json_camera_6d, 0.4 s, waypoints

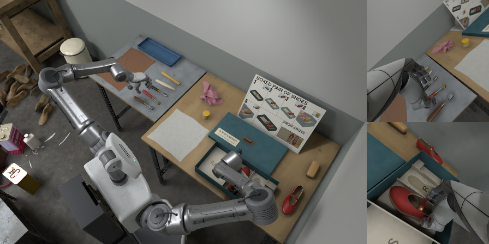R 285 321 1506, -17 39 90, 75 64 -13, 41, tips 14 22 134, 25 79 135, 6 78 135, -11 78 132. L -233 -194 1689, 5 54 84, -78 55 -31, 45, tips 14 -20 134, 25 -81 135, 6 -81 135, -11 -82 131. Base. Camera 1493, -4 -54 -84
{"right": {"position": [0.285, 0.321, 1.506], "rotation": [0.634, -0.659, 0.405, 0.754, 0.643, -0.134], "gripper": 0.041, "thumb": [0.014, 0.022, 0.134], "index": [0.025, 0.079, 0.135], "middle": [0.006, 0.078, 0.135], "ring": [-0.011, 0.078, 0.132]}, "left": {"position": [-0.233, -0.194, 1.689], "rotation": [0.627, 0.637, -0.449, -0.778, 0.548, -0.308], "gripper": 0.045, "thumb": [0.014, -0.020, 0.134], "index": [0.025, -0.081, 0.135], "middle": [0.006, -0.081, 0.135], "ring": [-0.011, -0.082, 0.131]}, "base": [0.000, 0.000, 0.000]}

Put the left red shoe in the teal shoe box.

{"right": {"position": [0.285, 0.321, 1.506], "rotation": [0.635, -0.659, 0.404, 0.753, 0.644, -0.133], "gripper": 0.043, "thumb": [0.014, 0.021, 0.134], "index": [0.025, 0.080, 0.135], "middle": [0.007, 0.079, 0.135], "ring": [-0.011, 0.079, 0.132]}, "left": {"position": [-0.233, -0.194, 1.689], "rotation": [0.627, 0.637, -0.449, -0.778, 0.548, -0.308], "gripper": 0.046, "thumb": [0.014, -0.019, 0.134], "index": [0.025, -0.082, 0.135], "middle": [0.006, -0.081, 0.135], "ring": [-0.011, -0.082, 0.131]}, "base": [0.000, 0.000, 0.000]}
